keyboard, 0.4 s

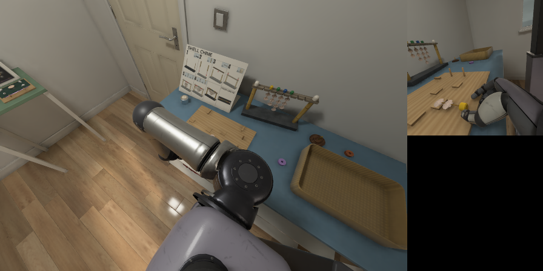R -3 659 336, 52 50 69, 80 -2 -59, 16, tips 12 19 104, 13 59 105, 6 36 62, -8 34 55. Base. Head -55 58. Camera 1490, 0 85 53, 100 0 0

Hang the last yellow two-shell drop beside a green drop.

> d6 f8 w8 x1
